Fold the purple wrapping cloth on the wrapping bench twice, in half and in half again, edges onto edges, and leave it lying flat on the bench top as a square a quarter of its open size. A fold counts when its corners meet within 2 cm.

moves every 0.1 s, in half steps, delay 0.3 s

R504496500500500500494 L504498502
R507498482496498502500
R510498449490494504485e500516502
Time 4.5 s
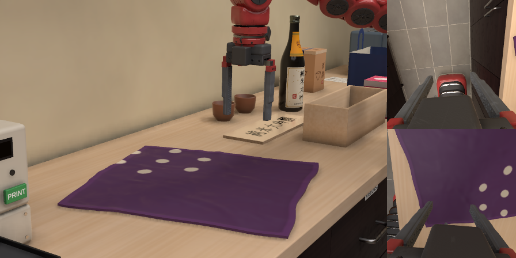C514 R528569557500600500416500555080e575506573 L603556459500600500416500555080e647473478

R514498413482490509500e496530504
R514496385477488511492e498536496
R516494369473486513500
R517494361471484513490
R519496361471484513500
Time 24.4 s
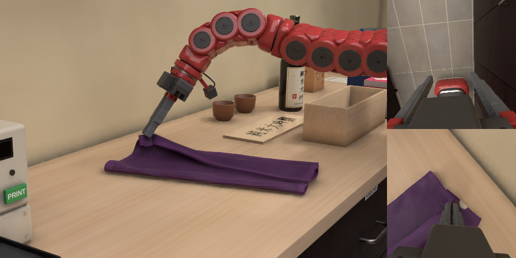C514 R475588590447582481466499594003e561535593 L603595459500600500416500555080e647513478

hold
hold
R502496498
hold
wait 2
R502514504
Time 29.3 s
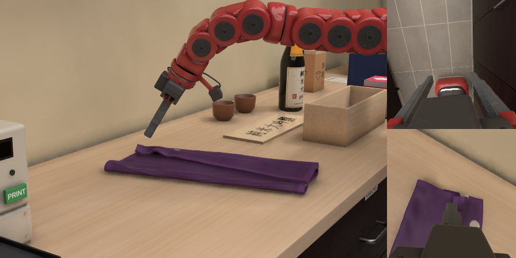C514 R477586583454586522523487596000e558524564 L603585459500600500416500555080e647503478

R506542500
R506534500
R504522500
R504512500
R506504506498500502500
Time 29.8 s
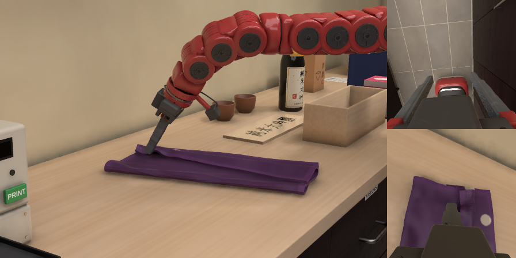C514 R477596580457586529532485593000e556528563 L603585459500600500416500555080e647503478

R509498516494500502516
R511498519490500502500
R511496525488500505532
R511498523488500505500
R511498521490500504530
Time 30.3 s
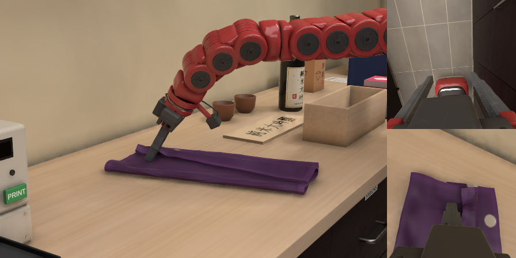C514 R478598581456586527532487594000e557529564 L603585459500600500416500555080e647503478

R511498519
R509498520496500502518
R509498522
R509498520496500500500
R509498516e502510510
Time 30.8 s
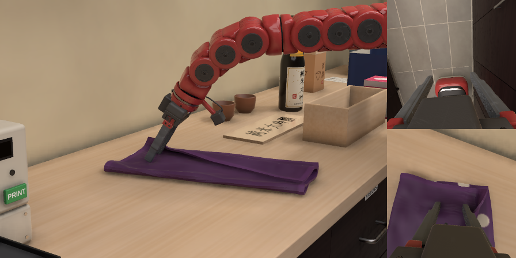C514 R479598587454586520532495595053e559525568 L603585459500600500416500555080e647503478

R504498510e506526510
R502498504e506542506
Re504542508
Re507542512
Re505540514
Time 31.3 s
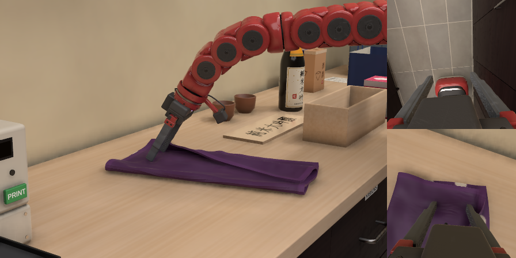C514 R480598589453587518532497595063e561527570 L603585459500600500416500555080e647503478

Re503538516
R504498502500500500516e503534518
R504500500e501526512
Re498512504
hold
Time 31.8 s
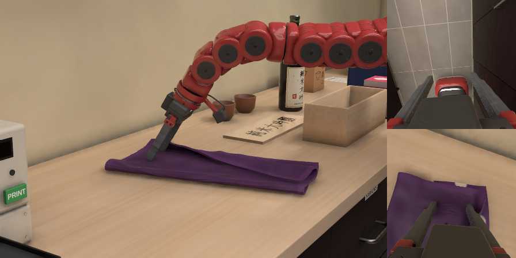C514 R480598590453586519533497595063e562535573 L603585459500600500416500555080e647503478

hold
R506482510
R511458523e503498524
R529440525498500498500e516504543
R551434512492500496500
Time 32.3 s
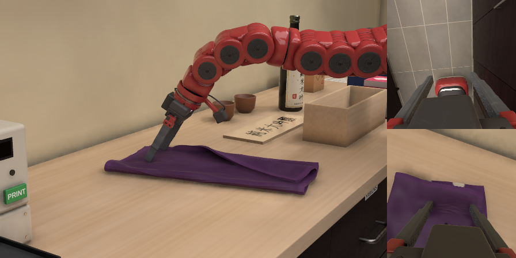C514 R480598590453587519532497595079e563537575 L603585459500600500416500555080e647503478

R576444488486498495500
R595460475482496493500
R608478465479494489500
R612486465477494487500
R612488463475494487500
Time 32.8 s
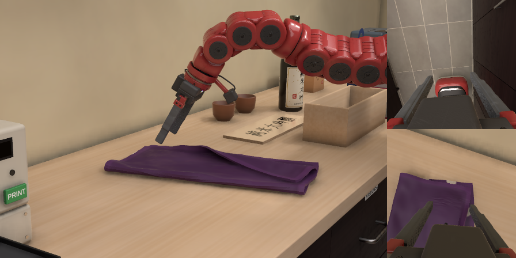C514 R490587591455588514532501595079e570539589 L603585459501600500416500555080e647503478

R614490462475494487500
R612488463475494487500
R614490464477494487500e541492566 Le496504500
R612490463475494487500e545482566 Le496504500
R614492463475496487500e547484560
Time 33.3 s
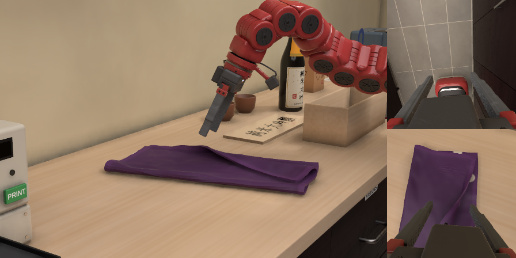C514 R515584583461592497528515595079e581541609 L603585459501600500416500555080e647503478

R610488461475494487500e545490552
R608488463475494487500e542490548
R600490465477494489500e540494540
R591490472482496491500e538494532
R563494481486498493500e523500521
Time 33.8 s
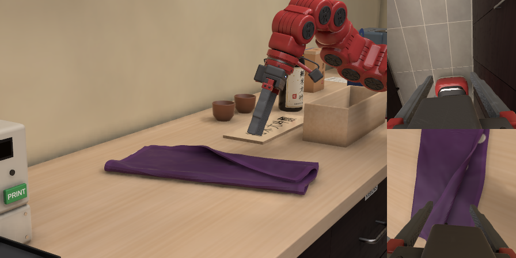C514 R540582574469593480526529592079e592538623 L603585459501600500416500555080e647503479

R533494488
hold
hold
hold
hold
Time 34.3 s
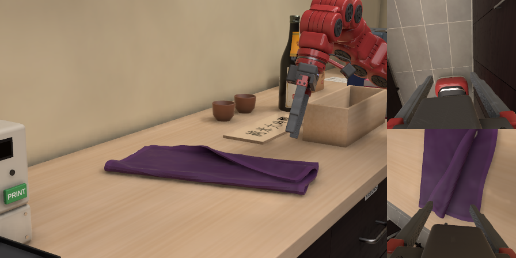C514 R554581569474592470526537589079e598537628 L603585459500600500416500555080e647503479

R504492502 L504492500
R502480502e498484498 L504480500e502494498
R502464500e498468498 L502464500e500476498
R502448500e496452496 L502450502e500460500
R504440500e494450496 L504440502e500450500
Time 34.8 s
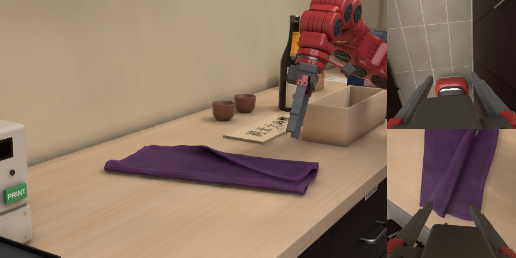C514 R554581569474592469526537589079e597536628 L603585459500600500416500555080e647502478

R502442502e494450496 L504442502e500452500
R502448500e496454496 L504446502e500454498
R502448502e498452496 L504450502e498454498
R502448500e500450496 L504448502e498452500
R502446502e498448498 L504446500e498450498
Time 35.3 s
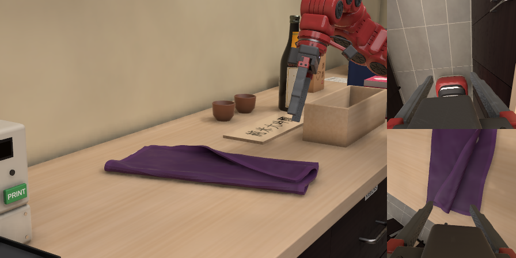C514 R554570569475592469526537589079e597525628 L603574459500600500416500555080e647491478

R504448502e498448498 L502448500e498450498
R504446500e498448498 L502446500e498452498
R504448500e498450498 L502448502e498454500
R502452500e498456496 L504454502e498460500
R502462502e502462496 L504464502e498464500
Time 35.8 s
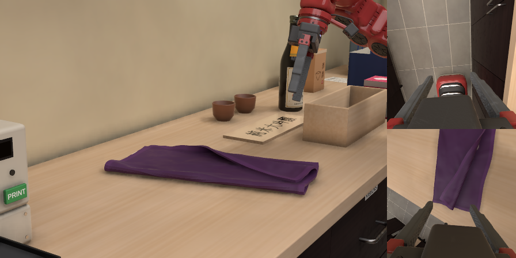C514 R554558569475592469526537589079e597514628 L603562459500600500416500555080e647479478

R502476502e504474496 L504476502e496476500
hold
hold
hold
hold
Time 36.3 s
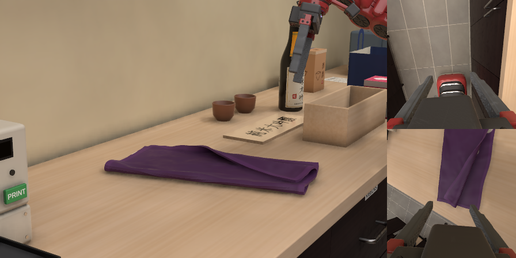C514 R554550569474592469526537589079e598506628 L603554459500600500416500555080e647472478

hold
R488518495510508500488
R469540489520516501473e471510441 L504498500
R453560484530522501500e458528410
R449564484532526500462e457538398
R447566483534528500500e458542384
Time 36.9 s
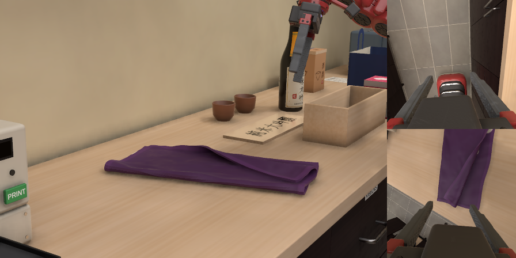C514 R553552569474593473528534589079e596507624 L603554459500600500416500555080e647472478

R447566487534528500476e462536382
R447566485534528500500e470538375
R447566487534528502485e476540369 L504496502
R451564486534526502500e484544367
R455558488532522500500e487542364 Le498502498
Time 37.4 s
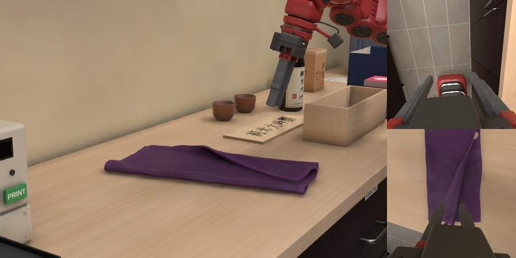C514 R540568565473596501546512588023e587515599 L603554459500600500416500555080e647472478

R459554490526520501493e490536372 Le498504498
R466550492522514499500e492526384 Le498508498
R470548493518512497500
R476544491514506497500
R488550495508504498500
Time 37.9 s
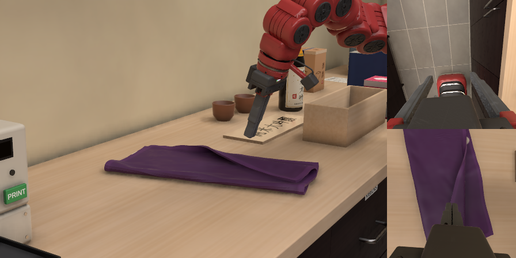C514 R529583562477593527562492578000e583524571 L603554459500600500416500555080e647472479

R494548496504500498500
R498542500
R502532500
R502520498
R506510506500500502500
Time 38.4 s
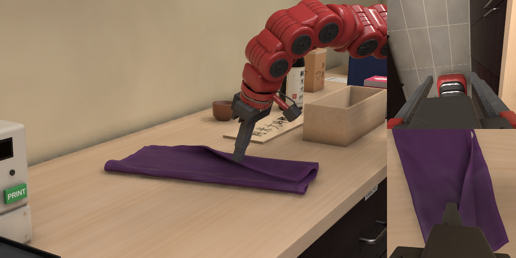C514 R524595561482592535565484574000e582525556 L603554459500600500416500555080e647472478

R508502510498500504500
R511496516494500506516
R513496519490500508500
R519498519490500508532
R519498517490500508500
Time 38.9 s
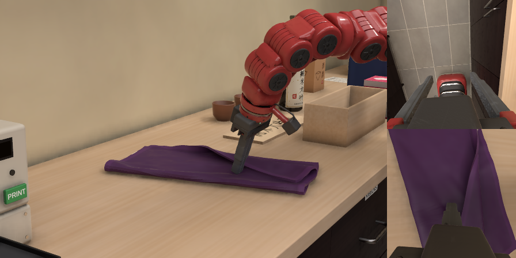C514 R525599561480592535565485575000e584528559 L603554459500600500416500555080e647472478

R517498515492500506520
R517500517
R517500515496500502517
R517500517
R517498515496500500518
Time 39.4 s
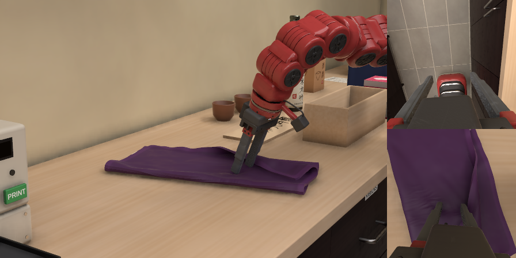C514 R528598565474592529565494576047e587532574 L603554459500600500416500555080e647472478

hold
hold
R502500500500500500500
R504490504e498490500
R513468513e499480520
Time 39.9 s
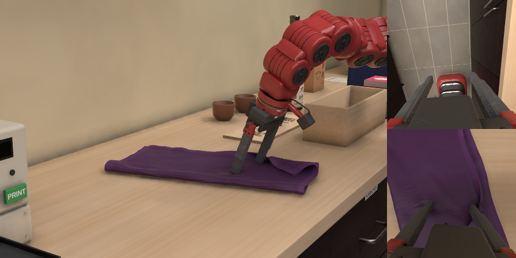C514 R531598568474593527565496576079e588533580 L603554459500600500416500555080e647472478

R525444519498500502500e502470542
R539426512494496502500
R556424499488492501500
R575436484482488497500
R585452476480486491500e523484555
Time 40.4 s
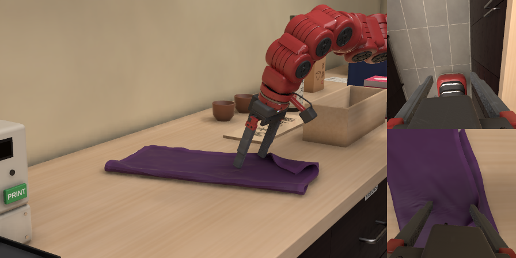C514 R533593570473593526565498576079e589528587 L603554459501600500416500555080e647472478

R581466472480484491500e518482547
R565476477484488491500e512482535
R541486488490492492500
hold
hold
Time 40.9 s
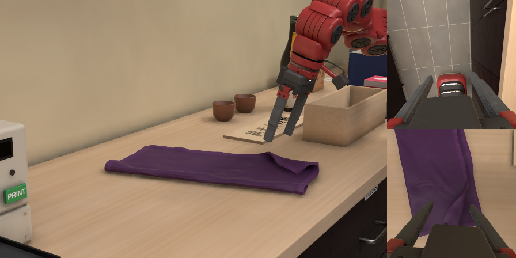C514 R549581565473596511557507582079e594523599 L603554459500600500416500555080e647472478

R504498500500500500500
hold
hold
R487506489500510494460
R475518477499520488460
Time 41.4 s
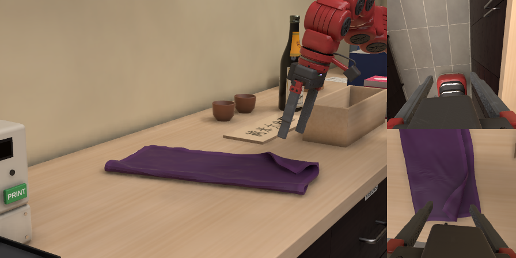C514 R553580564476597507555508583079e594523601 L603554459500600500416500555080e647472478

R466530468503526482460
R469536469507526478460
R477540475513518477460
R487544487517510477460
R498546494515504483472
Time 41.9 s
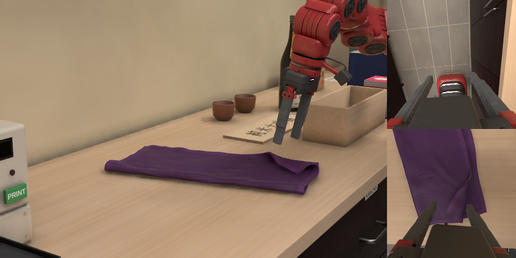C514 R548584561485598510565502576049e587524589 L603554459500600500416500555080e647472478

R502542498512502489500
R504540502
R502532504
R502522502
R502512500
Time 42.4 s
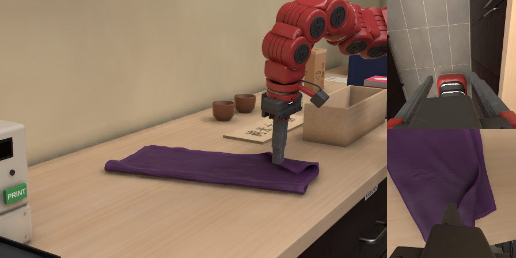C514 R545595558501598520569484571000e584527573 L603554459500600500416500555080e647472478

R506504504496500504500
R513500511494500506516
R515498517492500508500e515504553
R519498517490500508532e517502557
R519498515490500506500e514500549
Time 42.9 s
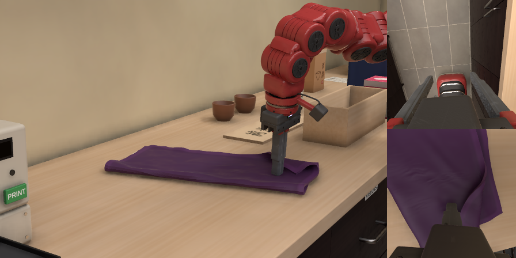C514 R546599558500598520569485571000e585529576 L603554459500600500416500555080e647472478

R519500517492500504526
R517500515494500504500
R517500515496500504518
R519500517498500502500
R519500517498500500518
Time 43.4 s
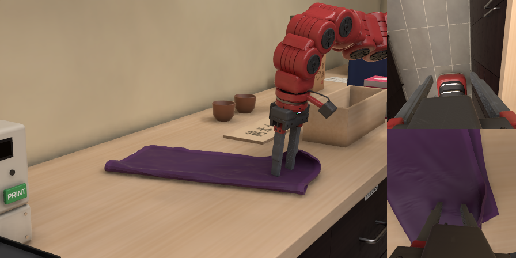C514 R549599562494599514570494572047e589529587 L603554459500600500416500555080e647472478

hold
R506500506
hold
R504496504
R513474513500500500500
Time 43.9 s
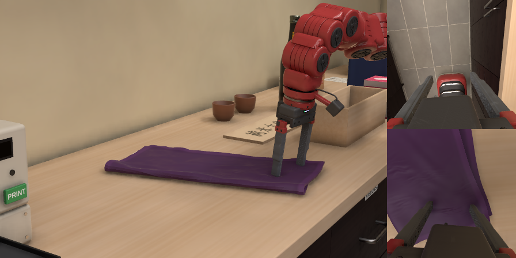C514 R552599565492599512569496572079e591530592 L603554459500600500416500555080e647472478

R521448521500500502500
R517424523498494510500
R509416516499486516500
R498426506497476520500
R494444500499472520500e517486525
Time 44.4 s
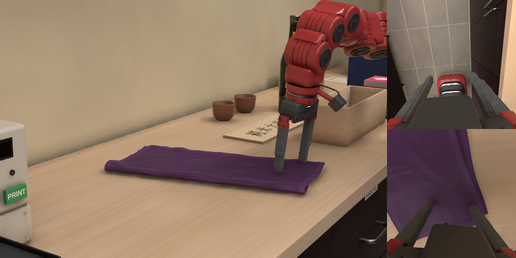C514 R554594567491599512569497572079e593527598 L603554459501600500416500555080e647472478

R494468498499478514500
hold
hold
hold
hold
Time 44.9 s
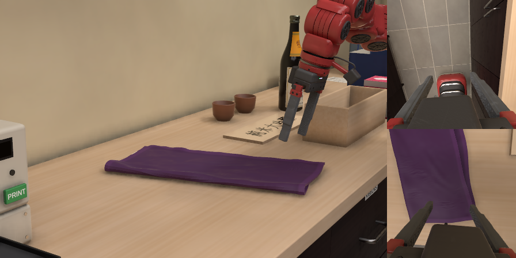C514 R554581568476597508556507583079e596523604 L603554459500600500416500555080e647472478

R483490513494512498500
R463484524488524495497
R446480535484532491500
R444482537484534491500
R442480537482534491500
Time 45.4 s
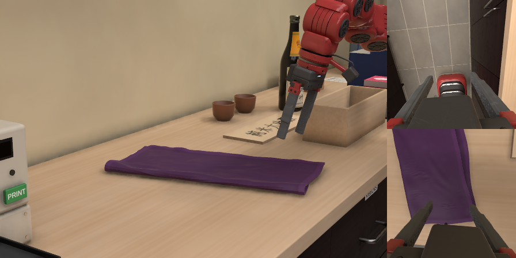C514 R550580569478597506561509579079e594522604 L603554459500600500416500555080e647472478

R442480537482536491496
R442478537482536491500
R440478537484536493500
R442480539484536491500
R440478537484536491495
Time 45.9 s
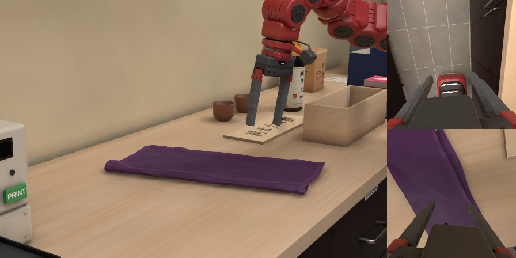C514 R536576577487599496581513558072e585520607 L603554459500600500416500555080e647472478

R442478537484536491500
R440478537484536493500
R440480537484536493500
R440478537484536493496
R440478535484538493500
